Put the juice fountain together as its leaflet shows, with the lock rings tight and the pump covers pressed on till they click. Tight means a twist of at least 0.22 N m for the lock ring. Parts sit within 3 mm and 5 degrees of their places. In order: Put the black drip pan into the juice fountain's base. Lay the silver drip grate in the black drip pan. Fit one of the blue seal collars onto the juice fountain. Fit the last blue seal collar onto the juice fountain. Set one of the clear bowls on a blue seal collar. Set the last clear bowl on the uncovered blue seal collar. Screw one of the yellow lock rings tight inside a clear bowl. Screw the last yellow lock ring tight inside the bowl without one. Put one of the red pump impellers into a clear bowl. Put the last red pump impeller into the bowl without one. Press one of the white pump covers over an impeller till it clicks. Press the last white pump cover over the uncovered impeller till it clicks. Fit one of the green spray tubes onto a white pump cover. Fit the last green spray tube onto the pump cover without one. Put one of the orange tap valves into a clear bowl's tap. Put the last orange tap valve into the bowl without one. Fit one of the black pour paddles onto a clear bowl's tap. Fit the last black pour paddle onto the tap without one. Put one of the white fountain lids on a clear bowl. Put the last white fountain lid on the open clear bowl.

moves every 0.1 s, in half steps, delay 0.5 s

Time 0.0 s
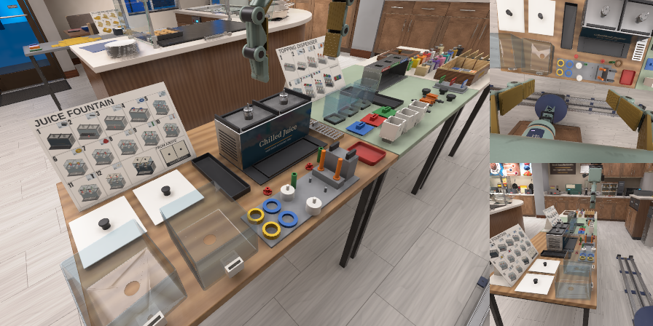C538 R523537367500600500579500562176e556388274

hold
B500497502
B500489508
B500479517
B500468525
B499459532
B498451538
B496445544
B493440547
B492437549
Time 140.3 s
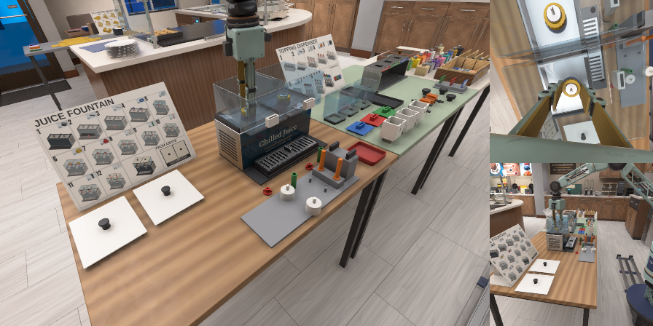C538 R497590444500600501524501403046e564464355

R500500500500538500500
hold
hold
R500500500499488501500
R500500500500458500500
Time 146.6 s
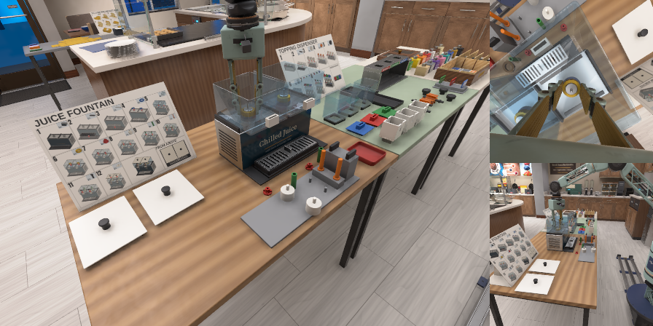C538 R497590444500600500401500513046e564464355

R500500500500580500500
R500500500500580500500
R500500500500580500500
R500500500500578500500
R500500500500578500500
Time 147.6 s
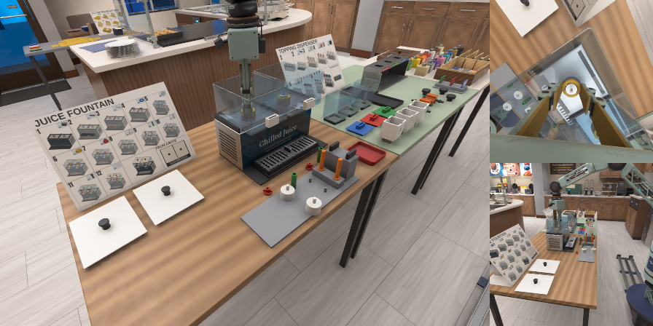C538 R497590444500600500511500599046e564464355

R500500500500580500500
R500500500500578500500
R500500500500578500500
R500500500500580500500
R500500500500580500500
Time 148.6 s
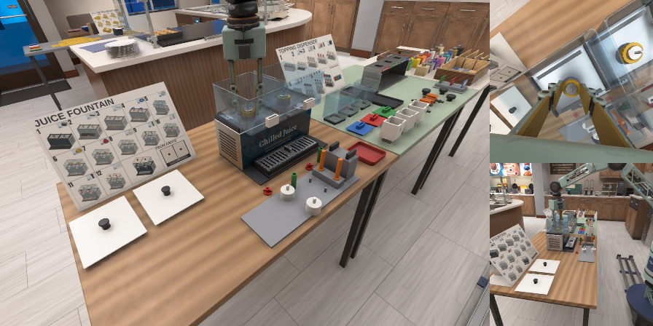C538 R497590444500600500600500491046e564464355

R500500500500580500500
R500500500500580500500
R500500500500580500500
R500500500500578500500
R500500500500578500500
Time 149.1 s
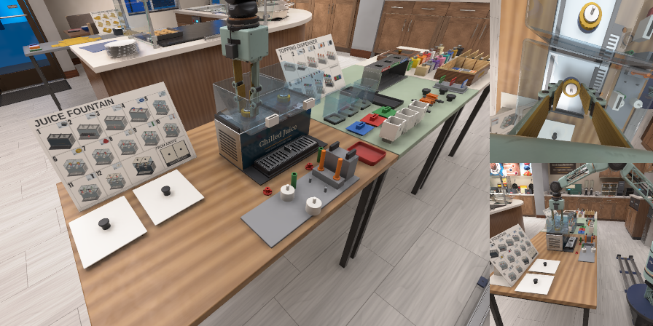C538 R497590444500600500565500424046e564464355

R500500500500580500500
R500500500500580500500
R500500500500570500511
R500500500500538500500
R500500500500510500500
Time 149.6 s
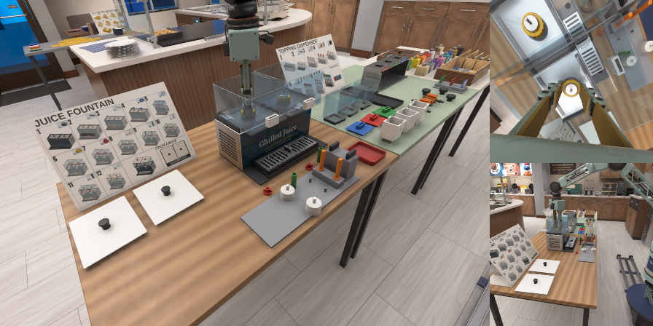C538 R497590444500600500500500400046e564464355

hold
hold
hold
R500500500500490500500
R500500500500460500500
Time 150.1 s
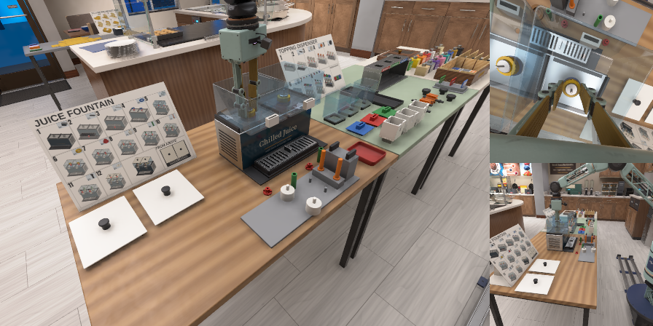C538 R497590444500600500435500424046e564464355

R500500500500432500500
R500500500500420500500
R500500500500420500500
R500500500500422500500
R500500500500420500500
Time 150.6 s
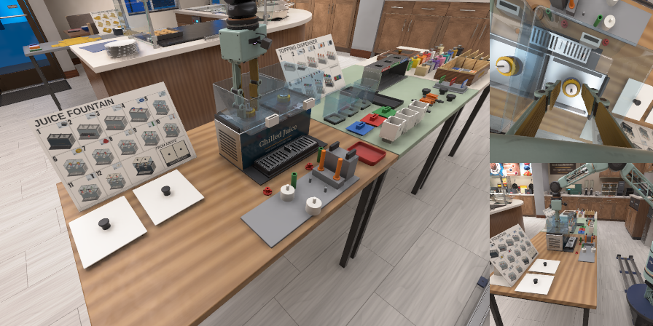C538 R497590444500600500437500422057e564464355

R500500500500420500500
R500500500500422500500
R500500500500422500500
R500500500500422500500
R501500499499422499500
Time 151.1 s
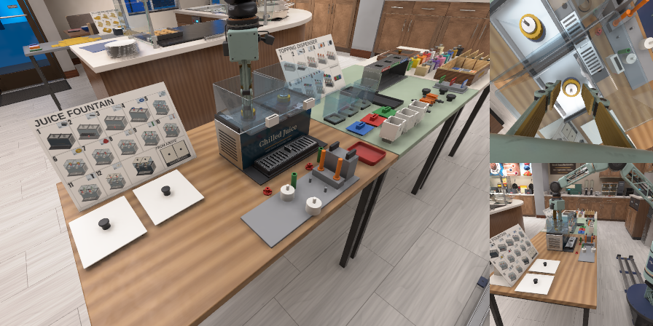C538 R497590444500600500505500400057e564464355

R501500499499420499500
R500502500500420500500
R500500500500422500500
R500500500500422500500
R499500501500422500500
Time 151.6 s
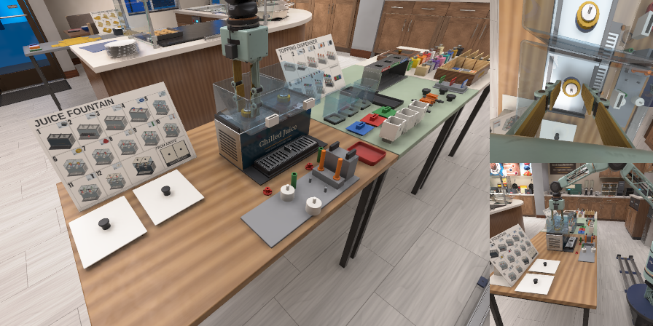C538 R497590444500600501573501432057e564464355

R500500500500422500500
R500500500500420500500
R500500500500420500500
R500500500500432500500
R500500500500462500500
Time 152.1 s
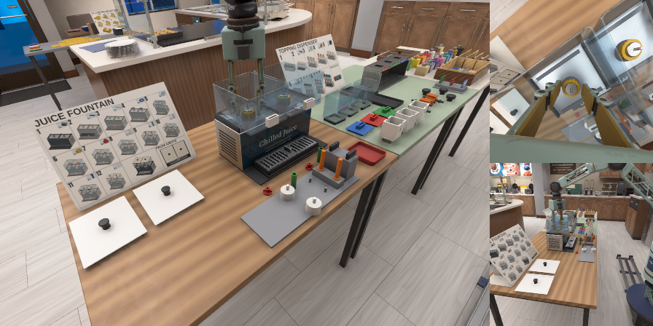C538 R497590443500600500600500502057e564464355

hold
hold
R500500500500502500478
hold
hold
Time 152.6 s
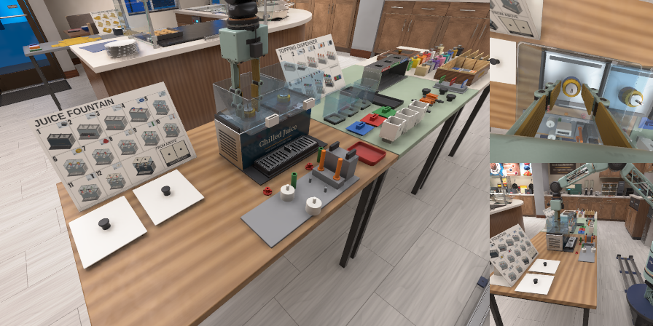C538 R497591443500600500572500569057e564464355

hold
R500500500
hold
R500500500500510500500
R500500500500540500500
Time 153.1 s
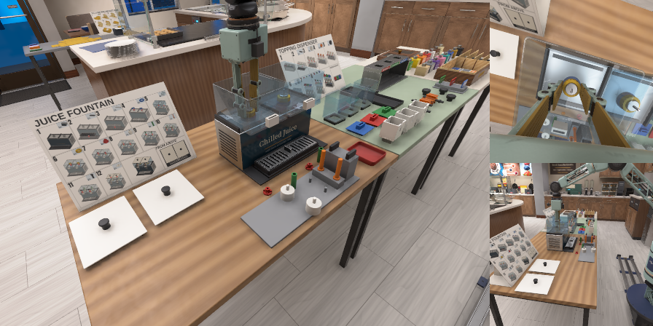C538 R497590444500600500569500572046e564464355

R500500500500568500500
R500500500500580500500
R500500500500580500500
R500500500500578500500
R500500500500578500500
R500500500500580500500
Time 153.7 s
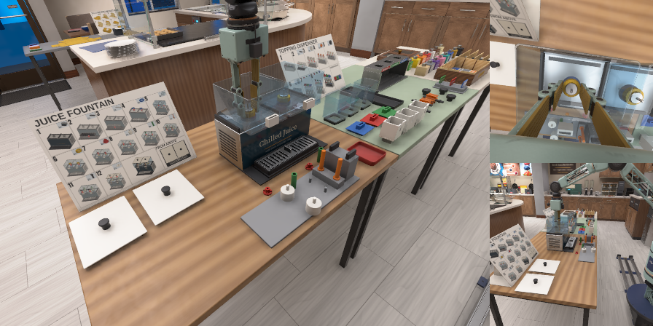C538 R497590444500600500583500556046e564464355

R500500500500578500500
R500500500500570500500
R500500500500560500500
R500500500500554500500
R500500500500554500500
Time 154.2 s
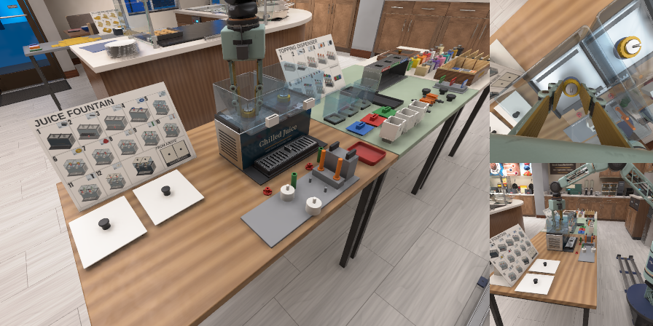C538 R497591443500600500598500482046e564464355

R500500500500556500500
R500500500500554500500
R500500500500540500500
R501500501500528500500
R501500501500520500500
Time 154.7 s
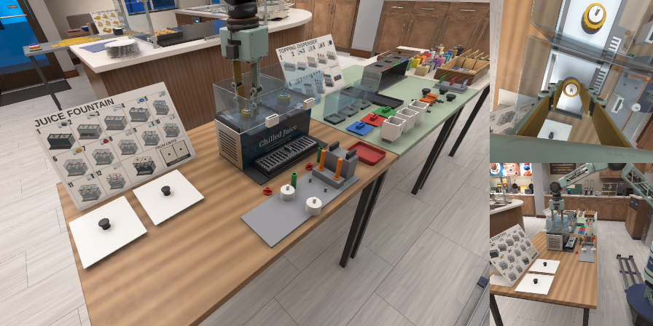C538 R497591444500600500574500433046e564464355

R500500500500518500500
R500500500500516500500
R500500500500516500500
R500500500500512500500
hold
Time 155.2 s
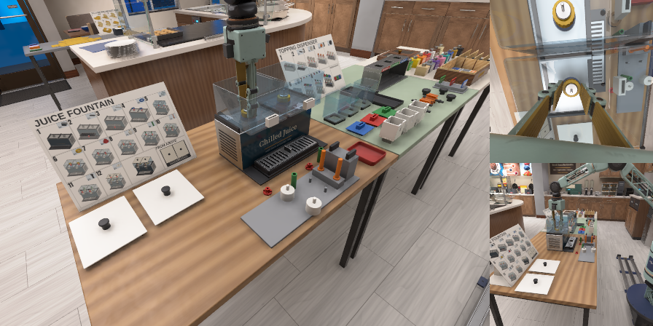C538 R497591444500600500540500409046e564464355

R500500500500504500500
hold
R500500500500504500511
hold
hold
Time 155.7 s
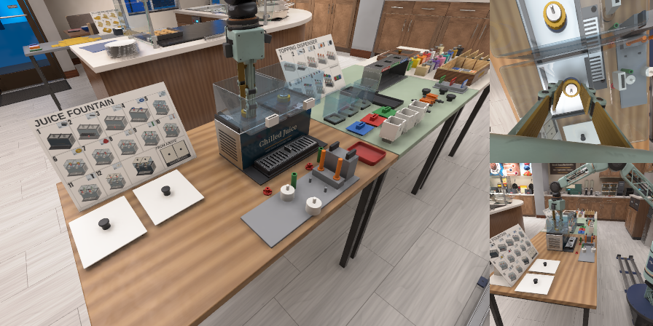C538 R497591444500600500531500405046e564464355

hold
hold
hold
R500500500500500500478
hold
hold
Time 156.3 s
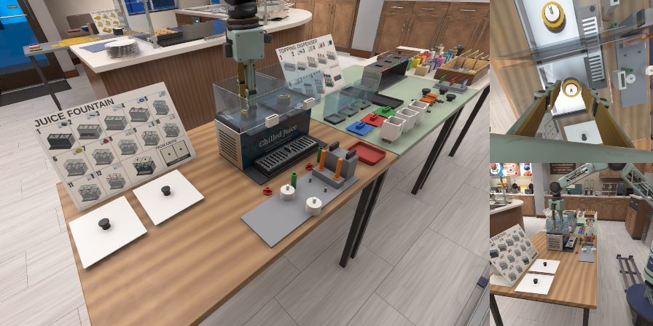C538 R497591444500600500529500404057e564464355

hold
R500500500500506500500
R500500500500524500500
R500500500500536500500
R500500500500530500500
R500500500500520500500
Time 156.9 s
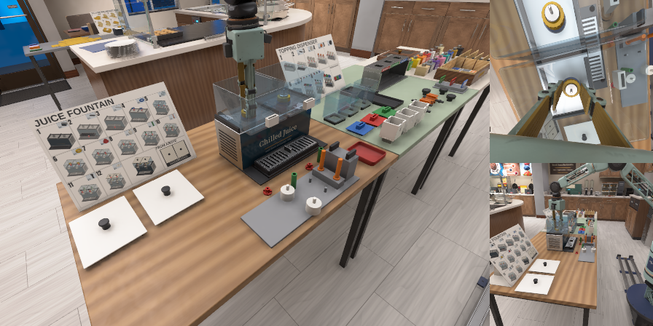C538 R497591444500600500529500404046e564464355

R500500500500516500500
R500500500500514500500
R500500500500514500500
R500500500500514500500
hold
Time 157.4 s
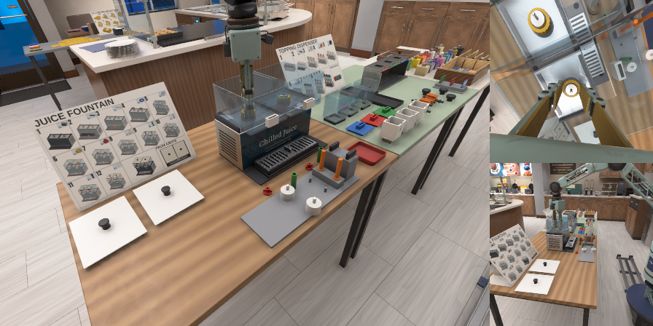C538 R497591444500600500509500400045e564464355

R500500500500508500500
hold
hold
R500500500500504500512
hold
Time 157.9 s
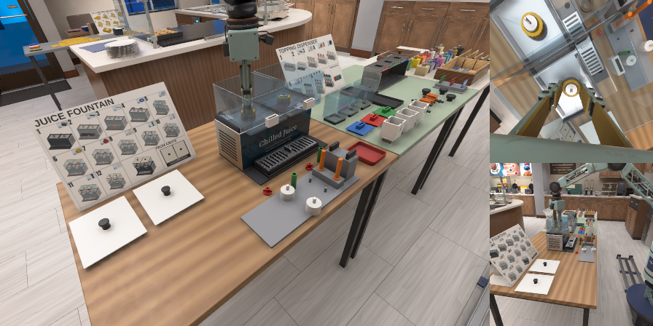C538 R497591444500600500499500400045e564464355

hold
hold
hold
hold
R500490500
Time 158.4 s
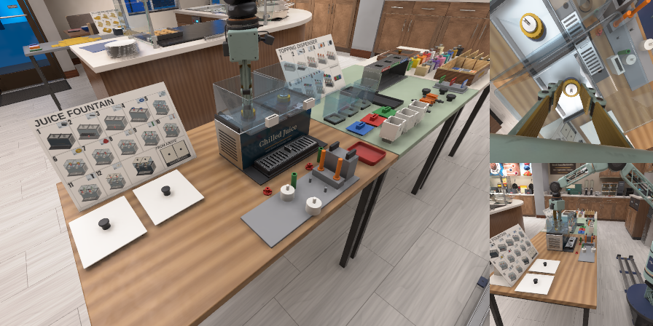C538 R497591444500600500498500400052e564464355

R500480500
R501462499
R501450499
R502438493500502500500
R504432486500504500469
R506424471500506500500
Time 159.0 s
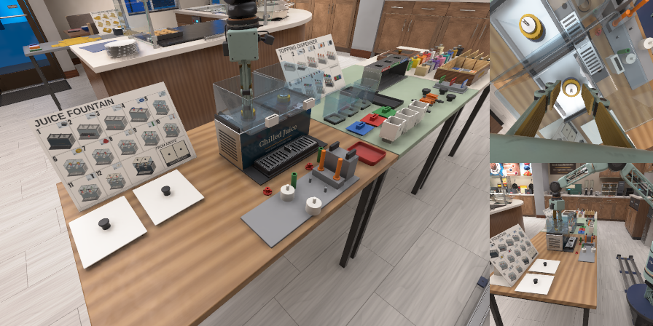C538 R497590444500600500497500400057e564464355

R511422455499508499500
R513430440499512499500
R517444426497516500500
R520466415497520500500
R524484406497522497500
